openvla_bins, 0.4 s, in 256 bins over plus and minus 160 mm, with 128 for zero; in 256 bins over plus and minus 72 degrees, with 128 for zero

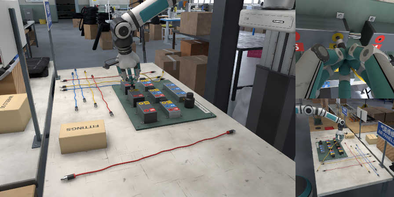R -74 -82 1060, 13 77 63, 41 -62 67, 3, tips 0 -8 145, 9 -3 145, 7 8 145, -6 8 146, -9 -3 146. Base. Camera 437, 0 -92 -39

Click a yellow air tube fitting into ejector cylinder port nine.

128 129 128 128 128 128 0 128 123 132 136 125 134 132 135 134 123 135 134 120 126 134 128 128 128
